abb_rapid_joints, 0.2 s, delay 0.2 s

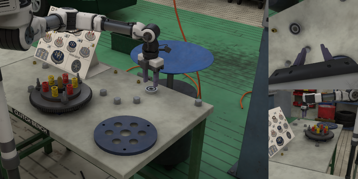R joints -42 82 94 98 -78 -86 -64, 769 -66 106, 5 1 -100, 13 -99 0, 50. Torso joints 667. Base. Camera -91 -1151 820, 51 71 -48, 82 -57 1
MoveAbsJ [-41.9,81.6,94.0,97.6,-78.3,-85.9,-63.9], vmax, fine, tool0;
g_MoveTo 49.6;
Set_torso [666.9];
Set_base [0.0,0.0,0.0];

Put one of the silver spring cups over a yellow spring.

MoveAbsJ [-28.6,81.6,93.9,80.5,-76.2,-78.8,-47.5], vmax, fine, tool0;
Set_base [-0.2,0.0,0.0];
